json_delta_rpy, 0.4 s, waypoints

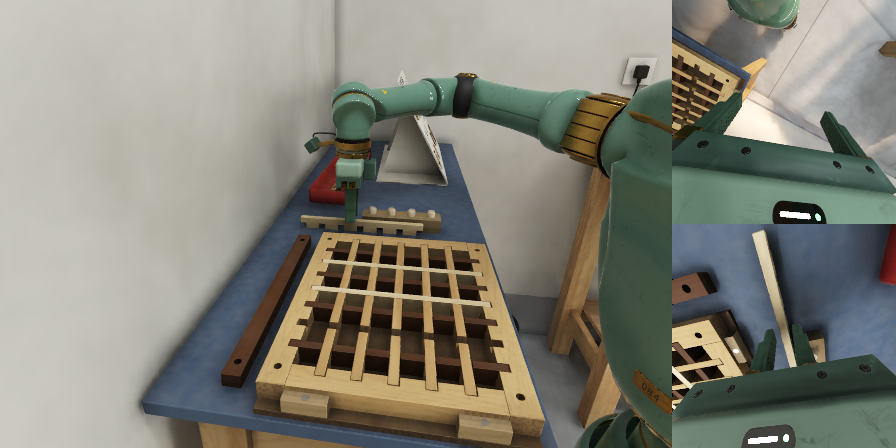R 479 -431 30, 0 0 -100, -34 -94 0, 24. L 356 206 221, 0 0 -100, 0 100 0, 110. Base. Camera 644 323 361, -16 -89 -42, -98 17 0

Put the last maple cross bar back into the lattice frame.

{"right": {"position": {"x": -0.7, "y": -0.3, "z": -16.7}, "rotation": {"roll": 0.0, "pitch": -0.1, "yaw": 0.0}}, "left": {"position": {"x": 0.2, "y": -0.1, "z": -0.1}}, "base": {"forward": 0.2, "left": 0.1, "turn_left": 0.0}}
